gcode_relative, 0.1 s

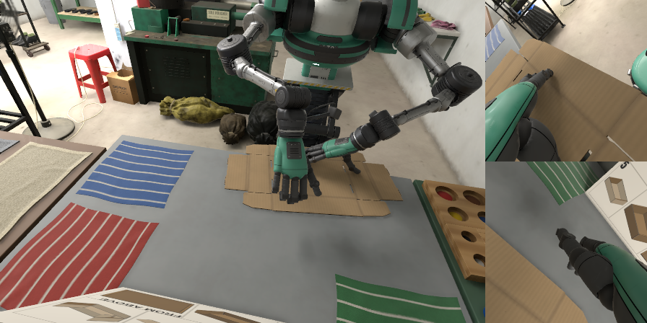R 658 -75 875, -16 -6 -99, 95 27 -17, 0, tips 65 96 80, 23 81 105, 4 84 111, -13 78 106, -32 69 91. L 460 54 793, 2 3 -100, 20 98 4, 96, tips 16 37 106, 27 -144 97, 1 -154 99, -18 -145 97, -39 -124 84. Base. Camera 1157 -123 1357, -75 -12 -65, -19 98 5

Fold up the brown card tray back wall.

T2 G91 G1 X-1.2 Y0.6 Z0.0 A0.0 B0.0 C-1.0 S96.0
